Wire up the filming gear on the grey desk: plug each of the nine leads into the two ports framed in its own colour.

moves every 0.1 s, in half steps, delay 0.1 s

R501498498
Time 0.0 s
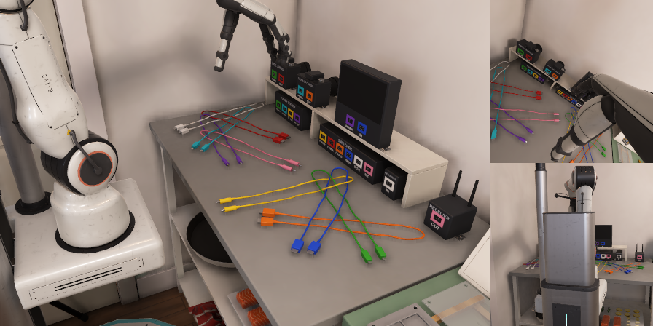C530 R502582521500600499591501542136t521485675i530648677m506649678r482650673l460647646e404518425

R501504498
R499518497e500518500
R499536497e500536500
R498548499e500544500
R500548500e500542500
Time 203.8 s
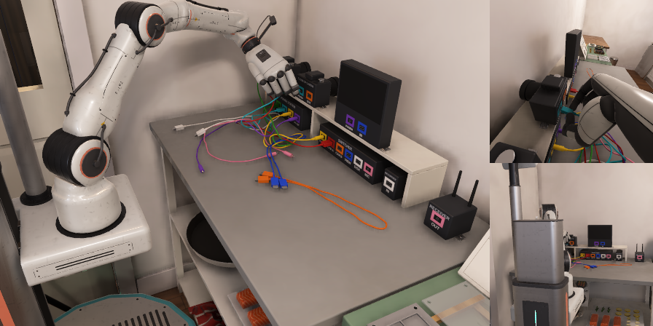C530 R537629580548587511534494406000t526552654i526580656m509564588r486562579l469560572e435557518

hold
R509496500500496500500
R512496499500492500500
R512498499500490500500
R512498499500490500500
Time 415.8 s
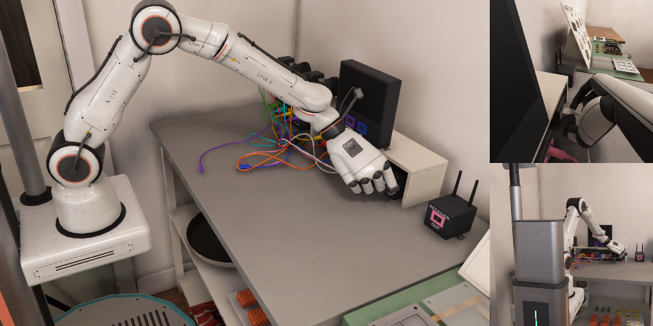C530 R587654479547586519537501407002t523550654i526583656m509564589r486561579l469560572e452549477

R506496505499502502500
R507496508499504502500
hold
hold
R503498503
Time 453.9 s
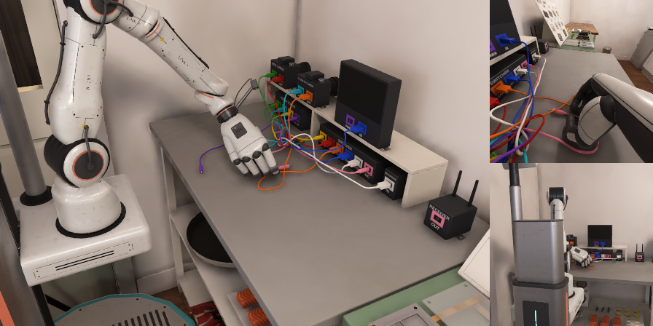C530 R519661514548587514527500404002t524549655i526583656m509561606r486557594l469555585e420536485

Rt500501499i500499499m499500500r500499500l501500500
Rt501507498i501495498m500500498r500500498l500500498
R498498499t500497503i499505503m500500503r500500502l500500502
Rt500498502l500500501
Rt499492502i498508502
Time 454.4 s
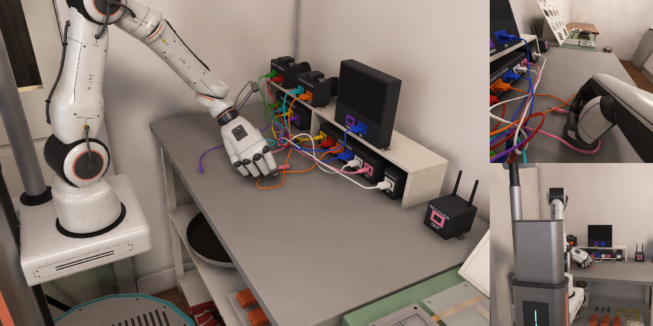C530 R519662514548587514527500404000t525555653i527578655m509561603r486557592l470555583e421536485

R503500499t499491500i498511500
R508500501t500492500i499511500
R515500505t500494500i499509500
R521498507
R523498508
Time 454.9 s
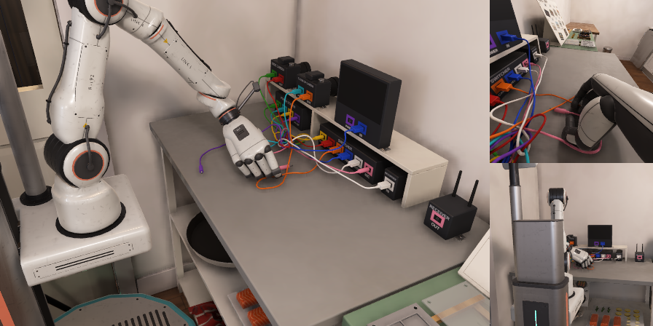C530 R521662514548587514527500404011t524544654i525592656m509561606r486557594l470555585e422537486

R521500507t501500500
R514504504t500501500i499499500
R508506501t500502500i499502500
Rt501510497i501493498m500500497r500500498l500500498
Rt502519493i503484494m500499495r500500496l501500496
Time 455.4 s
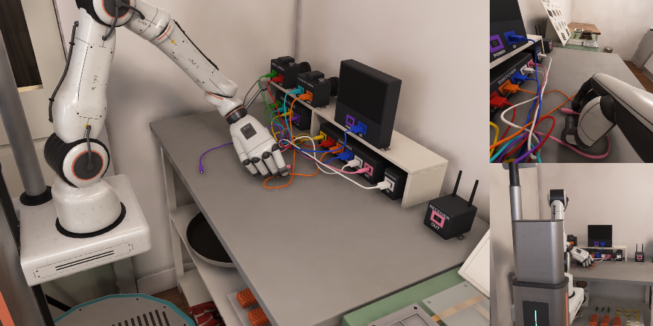C530 R525662516548587514527500404012t525543654i524593655m509561606r486557594l470555585e425538488

Rt503526488i505475488r500500496
Rt502521490i504480490m500500495r500500496l501501496
Rt501514494i502486494m500500495r500500496l501501496
R499502497t501511495i501489496r500500496
R499506497t500508497i501490498m500500496r499501496l500501497
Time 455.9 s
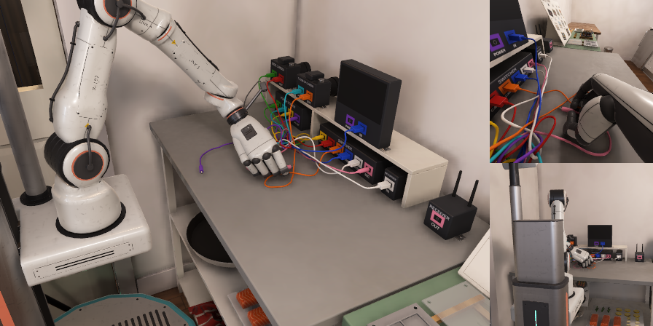C530 R525663516548587514527500404000t526557651i526584653m509561598r486557588l470556579e425538488

R499508497t500505498i501494499m500500496r499501496l500501497
Rt499501500i500498501m500500496r499501496l500501497
Rt499497502i499502502m500500496r500501496l500501497
Rt499496503i499503503m500502498r500502498l500501498
Rm500502503r500501502l500500502
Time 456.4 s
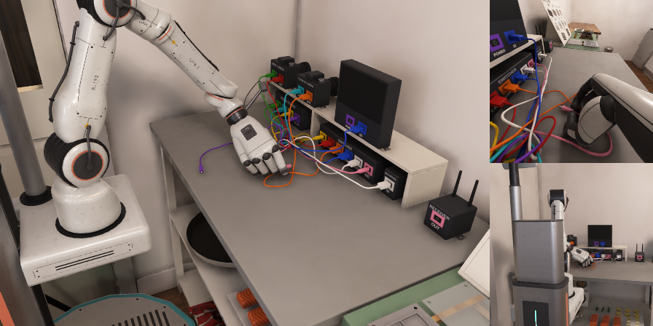C530 R525663516548587514528500404000t526556652i526583653m509561592r486558582l469558574e425538488

Rm500501507r500500506l501498505
R499508497500500500500m500500508r500499507l501498506
R499504497m500499506r500499506l501499505
R499494497m499500504l501499504
R503488499
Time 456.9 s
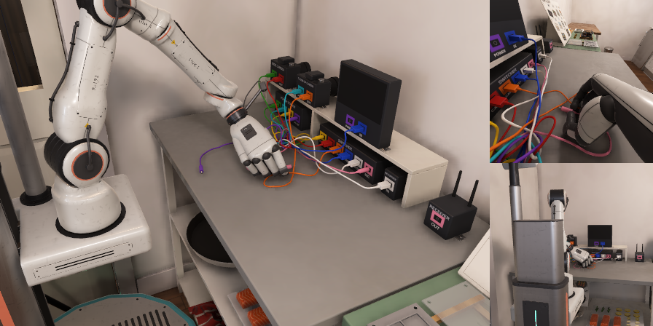C530 R525663516548587514528500404000t526555653i526584655m509562599r486558588l470556580e425538488

R514492502t499495501i500500501m500500503r500500503l500500503
R518500504t499491500i499504500m500500503l500500503
R510508502m500500503r500500503
R502508501i499504500m500500503
R499510497t500497500m500500502
